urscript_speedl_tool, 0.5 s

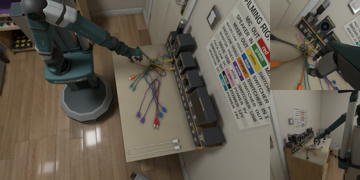R 42 874 565, 14 99 -8, 98 -13 18, 16, tips 15 25 124, 15 69 125, 7 43 74. Base. Camera 996, 3 92 38, 100 -4 0

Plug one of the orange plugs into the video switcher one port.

speedl(in_tool([0.185, -0.051, 0.078, -0.12, -0.55, -1.16]), a=5)
rq_move(212)
set_thumb([0.000, 0.000, 0.000])
set_index([0.000, 0.000, 0.000])
set_middle([0.000, 0.000, 0.000])
set_base([0.000, 0.000, 0.000])
